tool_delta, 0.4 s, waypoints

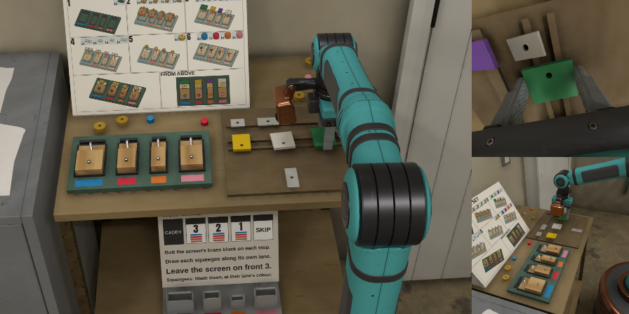R 194 1181 1317, 0 100 0, 9 0 -100, 57. Camera 1211, 0 69 73, 100 1 0

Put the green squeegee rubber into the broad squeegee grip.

R344494463499500554490
